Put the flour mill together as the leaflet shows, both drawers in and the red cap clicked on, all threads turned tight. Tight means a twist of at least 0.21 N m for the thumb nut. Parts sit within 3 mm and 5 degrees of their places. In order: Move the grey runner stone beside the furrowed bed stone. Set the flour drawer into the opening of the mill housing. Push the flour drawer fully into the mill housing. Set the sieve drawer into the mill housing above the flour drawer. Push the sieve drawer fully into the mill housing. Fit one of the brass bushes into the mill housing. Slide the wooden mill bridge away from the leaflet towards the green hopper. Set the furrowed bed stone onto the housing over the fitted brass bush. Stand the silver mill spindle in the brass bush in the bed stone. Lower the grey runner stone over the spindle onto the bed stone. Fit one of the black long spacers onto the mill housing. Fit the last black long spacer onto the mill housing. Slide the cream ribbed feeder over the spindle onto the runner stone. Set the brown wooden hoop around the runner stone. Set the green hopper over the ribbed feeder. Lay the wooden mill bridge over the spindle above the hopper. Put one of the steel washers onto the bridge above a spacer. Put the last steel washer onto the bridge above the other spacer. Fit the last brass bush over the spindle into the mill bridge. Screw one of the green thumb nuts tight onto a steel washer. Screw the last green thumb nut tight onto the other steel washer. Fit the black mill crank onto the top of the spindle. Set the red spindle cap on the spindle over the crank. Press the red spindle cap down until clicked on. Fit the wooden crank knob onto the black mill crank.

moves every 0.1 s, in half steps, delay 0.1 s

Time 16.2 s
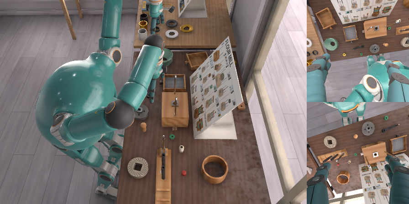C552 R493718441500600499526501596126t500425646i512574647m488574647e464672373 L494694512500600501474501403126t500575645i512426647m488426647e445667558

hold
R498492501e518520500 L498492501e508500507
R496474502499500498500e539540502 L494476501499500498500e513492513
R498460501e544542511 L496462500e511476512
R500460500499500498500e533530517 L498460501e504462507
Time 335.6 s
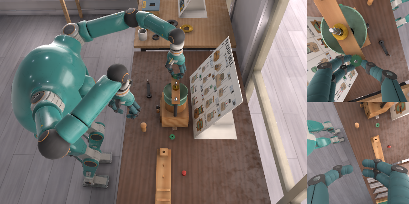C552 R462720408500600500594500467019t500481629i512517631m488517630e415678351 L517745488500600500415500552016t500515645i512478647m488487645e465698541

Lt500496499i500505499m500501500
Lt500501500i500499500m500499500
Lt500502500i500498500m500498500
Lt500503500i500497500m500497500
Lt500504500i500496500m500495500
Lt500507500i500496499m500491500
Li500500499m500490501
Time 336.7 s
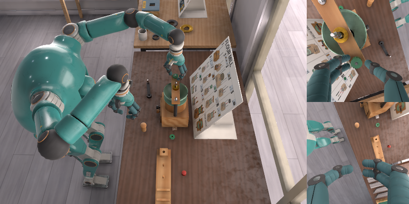C552 R462720408500600500594500467019t500481629i512517631m488517630e415678351 L516745487500600500415500553034t500525645i512474646m488474646e465698541

L499500498501416502500m500502500
L499500498499396503500
L501500497500392500500
L502498499500392500500e497486499
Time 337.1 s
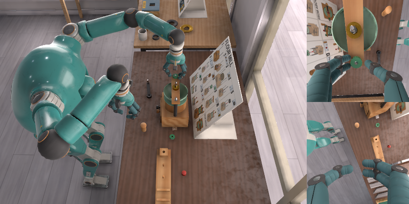C552 R462720408500600500594500467019t500481629i512517631m488517630e415678351 L516745487499600500401499514033t500525645i512475647m488475647e465697540

L499500498501394502500
L500500500501392502500
L502500499501398502500t500497500i500504500m500504500
L502500499500438500500t500493500i500507500m500507500
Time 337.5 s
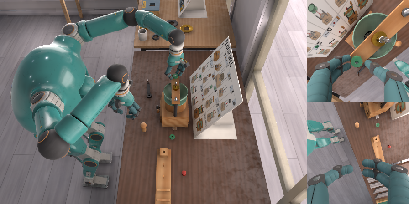C552 R462720408500600500594500467019t500481629i512517631m488517630e415678351 L516745486500600500429500430033t500525645i512475647m488476647e465695540

L500500500500478500500t500494499i500505499m500505499
Lt500498500i500503500m500503500
L500500500t500501500i500499500m500505500
Li500499500
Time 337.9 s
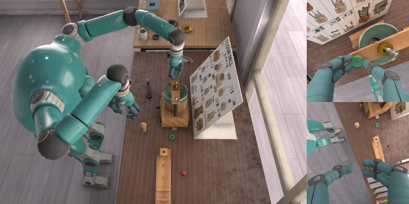C552 R462720408500600500594500467019t500481629i512517631m488517630e415678351 L516745486499600500451500413023t500521645i512480647m488482646e464695540

Lt500497499i500503499m500502499
Lt500488496i500510497m500508497
Lt500487496i500510497
Lt500486495i500511497m500510496
Lt500485494i500513496m500512495
Lt500484493i500514495m500513495
Lt500483493i500514495m500513495
L500498500500508500500
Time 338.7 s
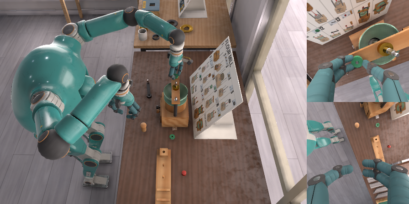C552 R462720408500600500594500467019t500481629i512517631m488517630e415678351 L516745486499600500451500413018t500518645i512482646m488484646e464695540

L498498501499548498500t500484493
L498500501499592498500
L498500501499612498500t500481492i500516494m500513495
L501498497499616498500t500480491i500520493
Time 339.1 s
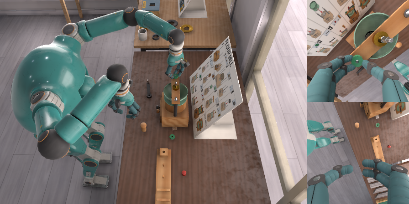C552 R462720408500600500594500467019t500481629i512517631m488517630e415678351 L516745487500600500418500443017t500518644i512480646m488488645e465696541

L503498496499618498500t500478490i500523491m500510496
L501498493498610501500t500480491m500505498
L500498491498570501500i500525490m500503499
L497498486498528501500t500483492i500521492m500498501
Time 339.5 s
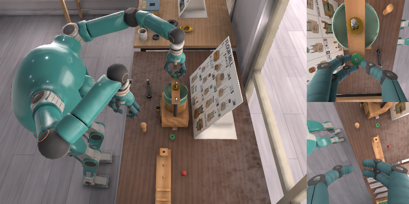C552 R462720408500600500594500467019t500481629i512517631m488517630e415678351 L516745488499600500402499519011t500515644i512478647m488495642e465698541

Lt500484493i500521493m500495503
Lt500486494m500493504
L495498487500508500500t500487494i500522492m500492503
L496498488499546498500t500488495i500521493
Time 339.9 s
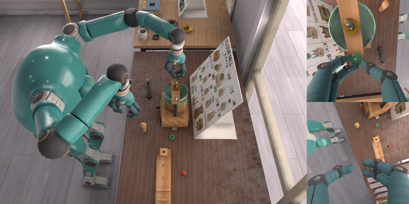C552 R462720408500600500594500467019t500481629i512517631m488517630e415678351 L516745488500600500403499524012t500515644i512478647m488495643e465698541

L496498488497578499500t500489495i500519493e502494495
L496498488498560501500t500489496i500521493m500495502e499496494
L495498487498526501500i500521492m500492503
L493498486
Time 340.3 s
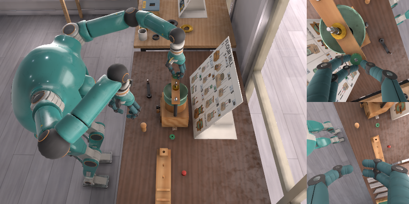C552 R462720408500600500594500467019t500481629i512517631m488517630e415677351 L517745489500600500419500558011t500514644i512477648m488495643e465697541

hold
Lt500491496i500519493m500490504
L494500492
L496500497t500493497i500515495m500493503
L497500499t500497499i500505499m500503499
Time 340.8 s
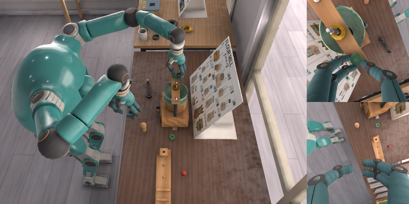C552 R462720408500600500594500467019t500481629i512517631m488517630e415677351 L517745489500600500420500559015t500514644i512477647m488489646e465698542

Lt500501500i500499500m500507497
Lt500502500i500498500m500505497
Lt500503500i500497500m500502498
Lt500504500i500496500m500499498
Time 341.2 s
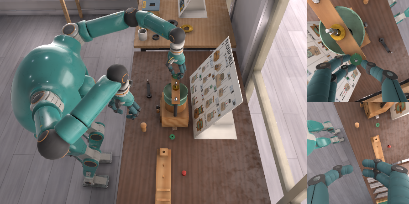C552 R462720408500600500594500467019t500481629i512517631m488517630e414677351 L517745489500600500420500560018t500516644i512474648m488489645e465698542

Lt500509500i500495499m500488500
Lt500508501i500499499m500484501
Lt500506501i500502499m500483502
Lt500503501m500492502
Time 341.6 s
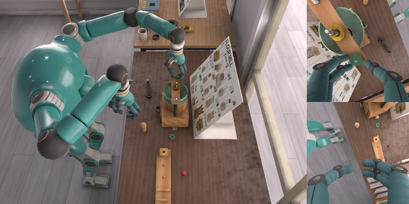C552 R462720408500600500594500467019t500481629i512517631m488517630e415677351 L517745488500600500420500560033t500525645i512471647m488477645e465698542

Lm500499501
hold
Li500501500
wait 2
Rt500498503i500503502m500503503
Rt500489510i500514511m500514512
Rt500469517i500535517m500535518
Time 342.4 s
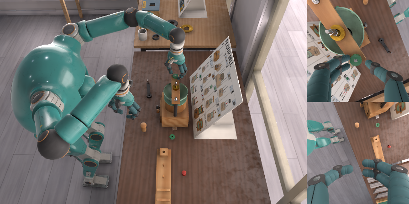C552 R462720408500600500594500467020t500481630i512518631m488517631e415677351 L517745488500600500420500560036t500526645i512474647m488474646e465698542

Rt500455514i500544514m500544514
Rt500456505i500538505m500538505
Rt500475499
Rt500487498i500513498m500513498
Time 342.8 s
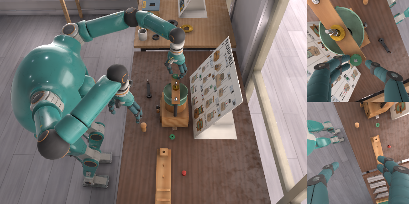C552 R462720408500600500594500467106t500438648i512561649m488561649e415677351 L517745489500600500420500560036t500526645i512474647m488474646e465698542

hold
Rm500504499
hold
R508506498t500509500i500492500m500492500 L500488500
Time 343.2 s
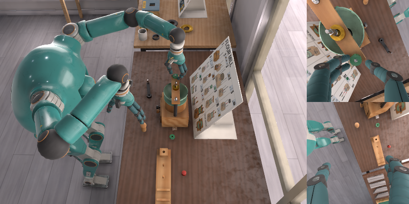C552 R462720408500600500594500467126t500425646i512574647m488574647e415677351 L517745489500600500420500560036t500526645i512474647m488474646e465698542

R523514493500498500500t500512500i500488500m500488500 L498468501
R541530488500494500500t500510499i500489499m500489499 L484448513500494500500
R557552489500490500500t500508499i500490499m500490499 L463438532500486500500
R564568494500486500500t500507500i500489500m500489500 L441438552501474502500
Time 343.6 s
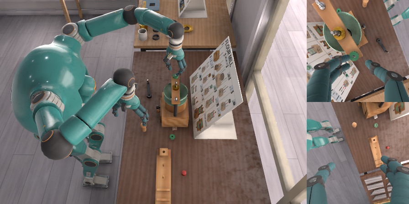C552 R469725406500600501595500470108t500437646i512561647m488561647e417679352 L514737490500600500418500557036t500526645i512474647m488474646e464695543

R564576501500482500500t500506500i500488500m500488500 L429448563501464502500
R561580505499478498500t500506500i500488500m500488500 L423458568501456502500
R559584510501478497500t500507500i500488500m500489500e541522519 L421460569501452502500
R555584515501478497500t500508500i500488500m500488500 L421462569501450502500e449472580
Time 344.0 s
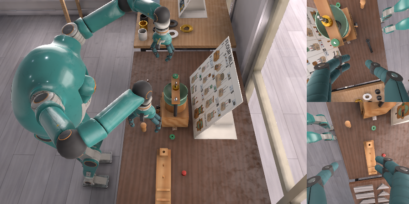C552 R482742407500600500599500484086t500445646i512548647m488547647e426684355 L499726504501600500405501532036t500526645i512474647m488474646e457688561

R554584518499476498500t500508500i500488500m500488500 L419464570501450502500
R552584523499478498500t500509500i500488500m500488500 L419466570502452504500
R552586527501478497500t500509500i500488500m500488500 L419468570502452504500
R548584529501478497500t500509500i500495500m500495500e548536536 L425478565501458502500
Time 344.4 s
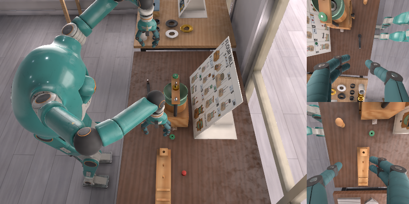C552 R494761411500600500600500501062t500455646i512534647m488534647e437691361 L481719519500600501400500496036t500526645i512474647m488474646e445683578

R547584535499476498500t500511500i500495500m500495500e549538543 L433490558501468502500
R545580540499478498500t500512500i500496500m500496500e549542549 L448500544499480503500
R545584544500480500500t500508500i500499500m500499500e546548551 L464510531499490503500
R541568546502484499500t500507498i500493498m500493498 L481510516501496502500
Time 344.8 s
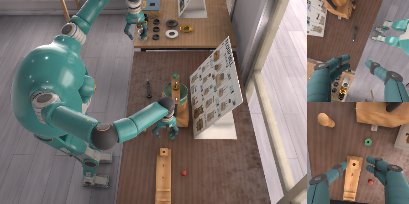C552 R504779419500600500598500518043t500467646i512527647m488527647e448700370 L468717531500600501403500475036t500526645i512474647m488474646e432682590

R532558549501488497500t500504500i500499500m500499500 L492508506
R523540545501494497500t500506498i500496499m500496499
R514524533t500512497i500492498m500492498
R507512519500498500500t500500501i500501500m500501500
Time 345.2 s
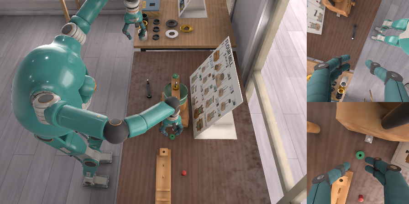C552 R510791429500600501597500525033t500474645i512524646m488524646e455708381 L467718532500600501403500474036t500526645i512474647m488474646e430683593

R504504507i500504501
Rt500494502
Rm500503501
hold
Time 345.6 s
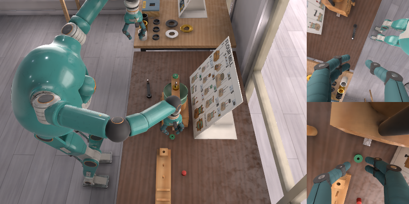C552 R511792431500600501597500526035t500473646i512526646m488525646e456710383 L467718532500600501403500474036t500526645i512474647m488474646e430683592

R500508500
R501526497499500498500
R501538497
R501542497
R500536500
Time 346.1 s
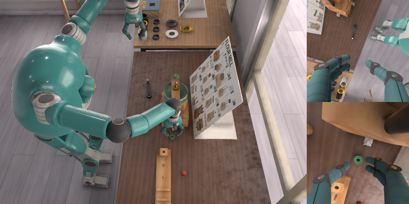C552 R511797430501600500597499526036t500473646i512526646m488526647e457712384 L467718532500600501403500474036t500526645i512474647m488474646e430683592

R500528500
R500516500
R500506500
hold
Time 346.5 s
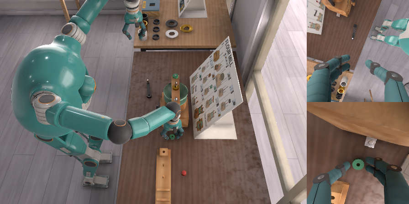C552 R511803430501600500597499526036t500473646i512526646m488526647e457716385 L467718532500600501403500474036t500526645i512474647m488474646e430683592

Rt500505500i500496500m500496500
Rt500512500i500489500m500489500
Rt500507498i500495499m500495499
Rt500503500i500498500m500498500
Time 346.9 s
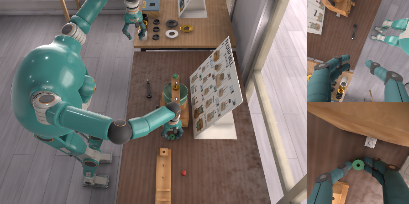C552 R511803430501600500597499526023t500480646i512520647m488520647e457716385 L467718532500600501403500474036t500526645i512474647m488474646e430683592

Rt500504498i500497499m500497499
Rt500514495i500489497m500489497
Rt500523489i500482493m500481493
Rt500526488i500479492m500479492
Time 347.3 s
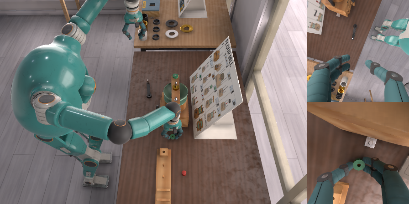C552 R511803430501600500597499526019t500482644i512519646m488518646e457716385 L467718532500600501403500474036t500526645i512474647m488474646e430683592

hold
Rt500524489m500481492
Rt500522489
Rt500517493i500483494m500485495
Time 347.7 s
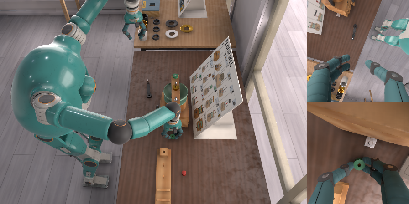C552 R511803430501600500597499526017t500484644i512519646m488517646e457716384 L467718532500600501403500474036t500526645i512474647m488474646e430683592

Rt500514494i500486495m500488495
R500498500
R498482501
R495462503
